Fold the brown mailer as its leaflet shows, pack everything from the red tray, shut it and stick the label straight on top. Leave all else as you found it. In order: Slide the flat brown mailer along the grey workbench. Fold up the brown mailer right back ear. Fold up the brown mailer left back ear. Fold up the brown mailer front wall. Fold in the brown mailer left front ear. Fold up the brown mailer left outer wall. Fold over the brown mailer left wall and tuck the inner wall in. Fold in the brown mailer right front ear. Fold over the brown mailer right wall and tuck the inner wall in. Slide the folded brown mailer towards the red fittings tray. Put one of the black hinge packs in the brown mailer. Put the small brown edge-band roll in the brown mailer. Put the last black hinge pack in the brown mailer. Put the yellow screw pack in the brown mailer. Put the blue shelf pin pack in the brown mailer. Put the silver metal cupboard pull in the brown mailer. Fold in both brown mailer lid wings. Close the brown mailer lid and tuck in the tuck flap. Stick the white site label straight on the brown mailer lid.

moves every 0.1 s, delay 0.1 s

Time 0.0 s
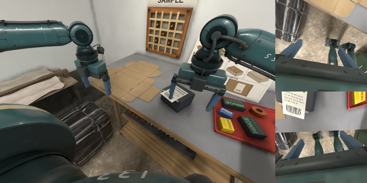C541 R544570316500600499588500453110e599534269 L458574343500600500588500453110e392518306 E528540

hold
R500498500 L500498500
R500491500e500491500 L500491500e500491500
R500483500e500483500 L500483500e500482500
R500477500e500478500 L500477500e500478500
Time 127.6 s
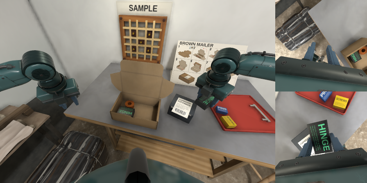C543 R574593331521597515557500418051e622533277 L430589328488597523589500546035e375545274 E500542

R441497483499482501500
R440500491500482500500
R439505502500482500500
R439508511500482500500e455498537
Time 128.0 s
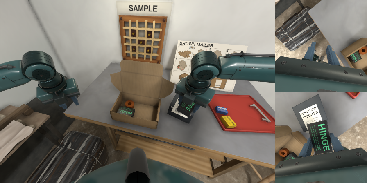C543 R549591324516597519576500435051e612530290 L430589328488597523589500546035e375545274 E500542

R442511520499483501500e452502533
R445512526500483501500e455505527
R447514530500484501500e455507523
R450515529501485500500
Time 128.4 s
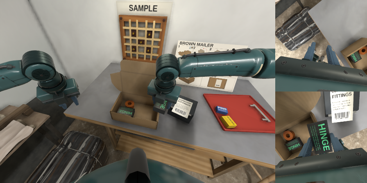C543 R524595331511597521590500457051e591530304 L430589328488597523589500546035e375545274 E500542

R462522523501488500500
R476531515501492500500
R489536508
R497537503
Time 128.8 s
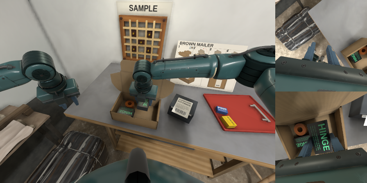C543 R507605341507597523597499474051e576536311 L430589328488597523589500546035e375545274 E500542

R501536501500500501500
R501534501e498517500
R501526501e497512500
R500517500e498507500
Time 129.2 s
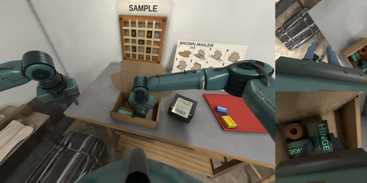C543 R506621341506597523597500475051e573545311 L430589328488597523589500546035e374545274 E500542

R500509500
hold
hold
hold
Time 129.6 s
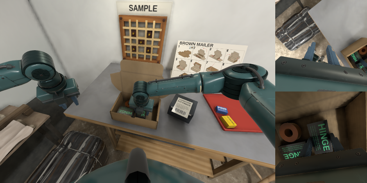C543 R506625342505597523597501475051e573547312 L430589328488597523589500546035e374545274 E500542

R501501500500500499510
R501501500500500499509
hold
hold
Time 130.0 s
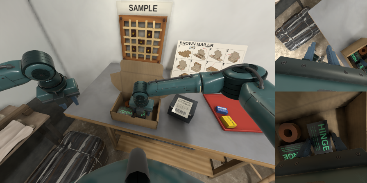C543 R507626341506597523597500475060e573547311 L430589328488597523589500546035e375545274 E500542

R500490500
R500473500
R500461500
R500458499
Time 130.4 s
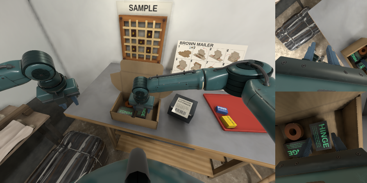C543 R507618341506597523597500475060e573544311 L430589328488597523589500546035e375545274 E500542

R507460497e510477497
R520465493499498500500e522479493
R535475489497497501500e537484487
R547488485496496501500
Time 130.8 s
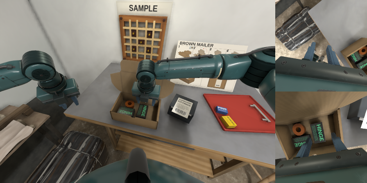C543 R513602339506597523597500477060e580535310 L430589328488597523589500546035e375545274 E500542

R554497482496495500500
R556499481496495500500
R557499483496495500500
R557499484496495500500e546501461
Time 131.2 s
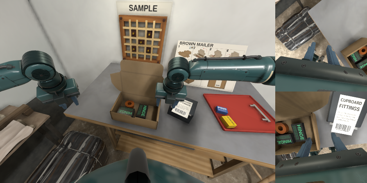C543 R536599332503598518599500484060e602534299 L430589328488597523589500546035e375545274 E500542

R557499486496495499500e542499458
R558499489496495499500e536502457
R558500492496495500497e531504456
R559499494496495500500
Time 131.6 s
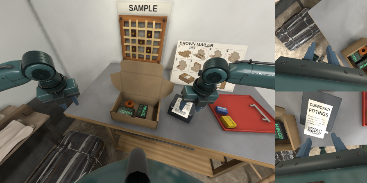C543 R561599326502599512600499492060e620534280 L430589328488597523589500546035e375545274 E500542

R559498497496495500500
R558498499496495500500
R558499501496495500500
R559499502496495499500
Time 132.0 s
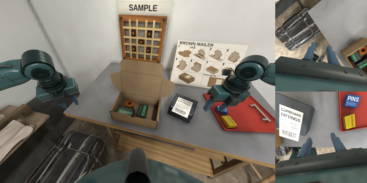C543 R586598325500600506600500499057e630537262 L430589328488597523589500546035e375545274 E500542

R559498503496495499500
R558498503496495500500
R545499501497496500500
R521500500
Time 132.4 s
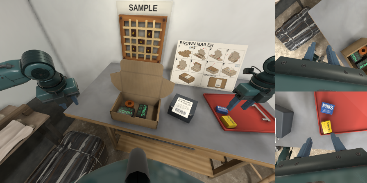C543 R612597326499600500600501507057e633539254 L430589328488597523589500546035e374545274 E500542

hold
hold
hold
R501515501e499498501
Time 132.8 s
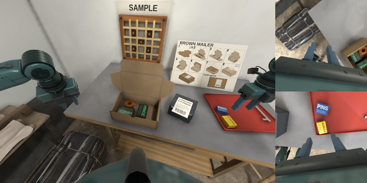C543 R614597326500600500600500508057e633539253 L430589328488597523589500546035e375545274 E500542

R501530500500500499503
R502536500
R502536500
R501532500
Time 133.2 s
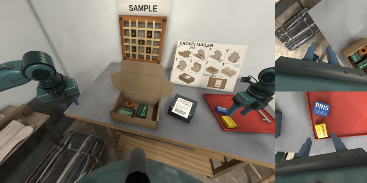C543 R615610326500600500600500508060e633540254 L430589328488597523589500546035e375545274 E500542

R501528500
R501524500
R500520500
R500511500
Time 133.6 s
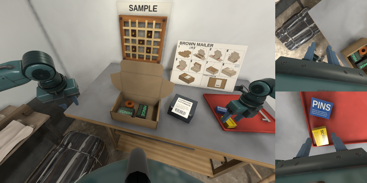C543 R615622326500600500600500508060e632543256 L430589328488597523589500546035e375545274 E500542

R500503500
hold
R500500500500499500460
R500500500500499500460
R500500500500500500460
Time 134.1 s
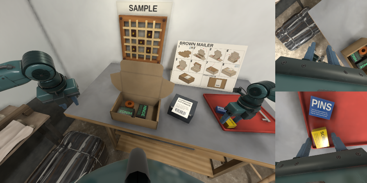C543 R615624326500600500600500508060e632543257 L430589328488597523589500546035e375545274 E500542

R500500500500500500460
R500500500500500500460
R500500500500500500490
R500500500500500500490
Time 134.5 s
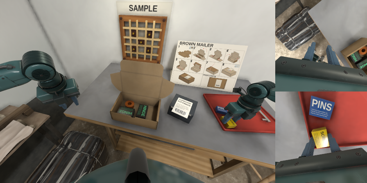C543 R615624326500600500600500508039e632543257 L430589328488597523589500546035e375545274 E500542

R500500500500500500490
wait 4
R500492500
R500485500
R499482500
R499484500
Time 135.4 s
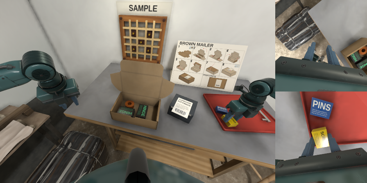C543 R615620326500600500600500508039e632543256 L430589328488597523589500546035e375545274 E500542

R500490500
hold
hold
hold
R499480500
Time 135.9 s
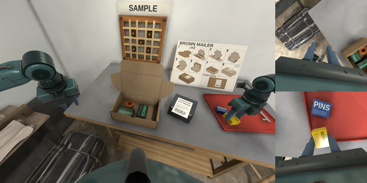C543 R615616326500600500600500508039e632542255 L430589328488597523589500546035e374545274 E500542

R495462499500499501500
R479460497500495501500
R462469496500490500500e498492505
R448479495500487499500e496492513
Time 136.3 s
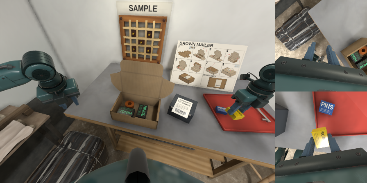C543 R609602325500600500599500514039e633541253 L430589328488597523589500546035e374545274 E500542

R440487494499485500500e494492520
R438491493499484500500e491492526
R437491494500484500500
R437491494500484501500
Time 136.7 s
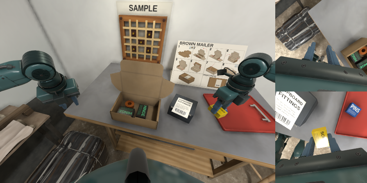C543 R583596322501600500593499536039e630537261 L430589328488597523589500546035e374545274 E500542

R437490494500484501500
R437491493500484500500e474488541
R437491494500485500500e468487543
R437491495500485501500e465488541
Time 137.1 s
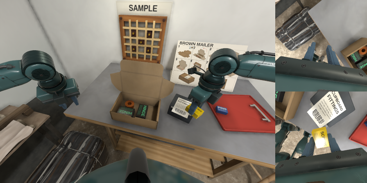C543 R556592320501600500582499557039e621533278 L430589328488597523589500546035e375545274 E500542

R437492496500484501500e458490541
R437495501500483500500e453492540
R437498506500483500500e448495537
R439503513500483501500e445500532
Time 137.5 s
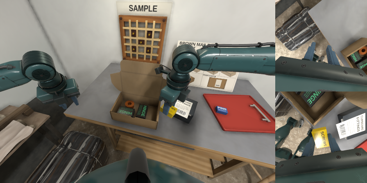C543 R528590319501600500565499576039e603528297 L430589328488597523589500546035e375545274 E500542

R441506520500483501500e444504527
R444510526500484501500e445508522
R447513530500484500500e444511517
R448516534501484500500e444514512
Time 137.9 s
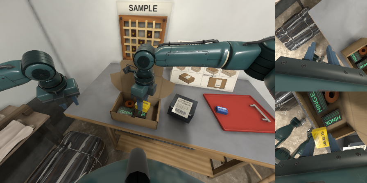C543 R503593328500600499545501590039e578529309 L430589328488597523589500546035e375545274 E500542

R452519533501485501500e447516507
R467526524501490501500
R483534515501494500500
R494537508
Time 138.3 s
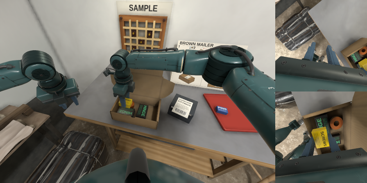C543 R485603339500600499527501596039e556536313 L430589328488597523589500546035e375545274 E500542

R500536504
R502529502
R502519501
R501509501
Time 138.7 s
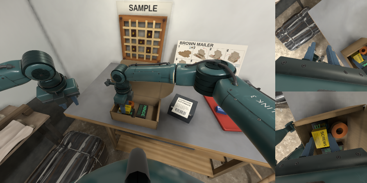C543 R484616341500600500526500597039e552545313 L430589328488597523589500546035e375545274 E500542

hold
hold
R501501500500500500510
R501501500500500500509
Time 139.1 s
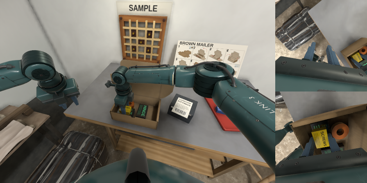C543 R484618341500600500526500597040e552546313 L430589328488597523589500546035e375545274 E500542

hold
hold
R500496500
R499481500e502486500
R501464499e505477501 Le500499500
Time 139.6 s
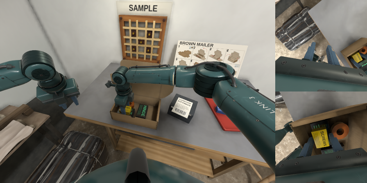C543 R484617341500600500526500597048e552546313 L430589328488597523589500546035e375545274 E500542

R510457495e516474500
R520460490500501500503
R535468484
R548478478500501500505
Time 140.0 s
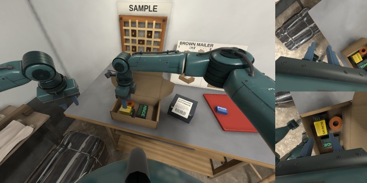C543 R489601339500600500526500596049e559536313 L430589328488597523589500546035e375545274 E500542

R555483477e558488488
R557485478499501500500e556488483
R559488482499502499500e556492478
R560492487e555498474
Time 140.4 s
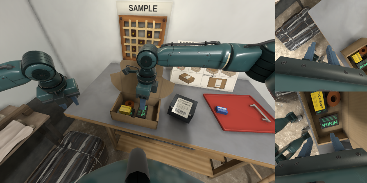C543 R511592329499600501528499596054e583530308 L430589328488597523589500546035e374545274 E500542

R562496494499501500500e552501470
R563499500499501500503e548503467
R562502506499502499500e540506468
R561505511e535508468
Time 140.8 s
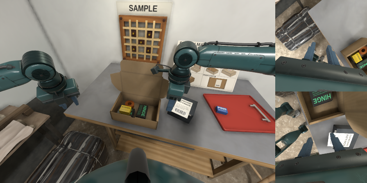C543 R537590326499600501530500596057e606530295 L430589328488597523589500546035e374545274 E500542

R561507513e530509469
R561507514500501500500e525507470
R560507515500502500500
R559507515
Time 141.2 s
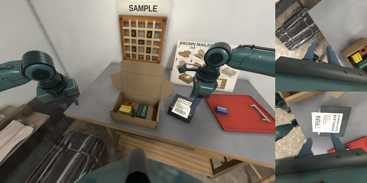C543 R564592331499600500531500595057e620533281 L430589328488597523589500546035e374545274 E500542

R559507515500501499500
R560508515500502499500
R560507515e507501487
R560507514501501499500
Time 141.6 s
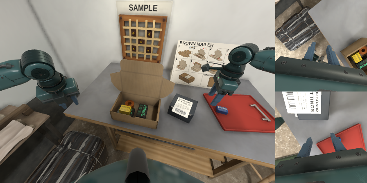C543 R590595338499600499534501594057e626536272 L430589328488597523589500546035e375545274 E500542

R559507515501501499500
R555507514
R534504509500501500500
R511501503
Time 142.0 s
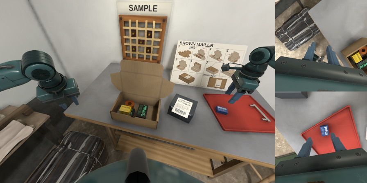C543 R616598344500600500535500594057e627538270 L430589328488597523589500546035e374545274 E500542

hold
hold
R499515501
R499530500
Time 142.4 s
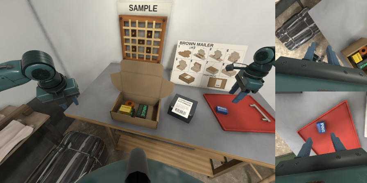C543 R619599344500600500535500594057e627538270 L430589328488597523589500546035e375545274 E500542

R499537500
R500535500
R500532500e498506504
R499528500
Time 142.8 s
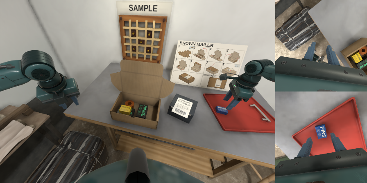C543 R618613344500600499535501594057e626543271 L430589328488597523589500546035e375545274 E500542

R500524500
R500520500
R500511500
hold
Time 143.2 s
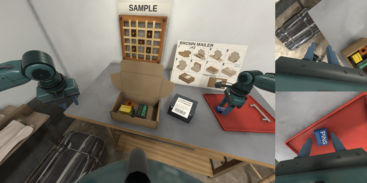C543 R618624344499600500535501594057e625545273 L430589328488597523589500546035e375545274 E500542

R500500500
R500500500500501499460
R500500500500500499460
R500499500500500500460
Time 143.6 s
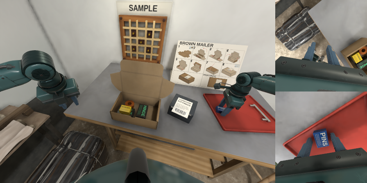C543 R618625344500600500536500593052e625546273 L430589328488597523589500546035e375545274 E500542

R500499500500500500460
R500500500500500500462
hold
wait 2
R500482500
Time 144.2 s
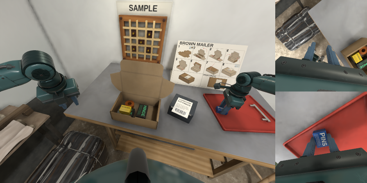C543 R618625344500600500536500593035e625546273 L430589328488597523589500546035e375545274 E500542

R499464500
R497456499500501500500
R492457498500503500500
R478464495500509501500e502487495
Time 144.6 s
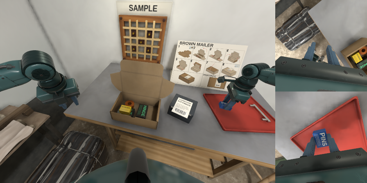C543 R618612344500600500536500593035e626542271 L430589328488597523589500546035e375545274 E500542

R461472492500514501500e500488500
R450481490499518500500
R445488489499520500500
R443490488500521501500
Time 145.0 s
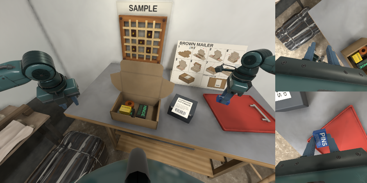C543 R603600341500600500554499584035e627538270 L430589328488597523589500546035e375545274 E500542

R441490488500521501500
R441490488499521501500e488491519
R442490489499521501500
R442490489500522501500
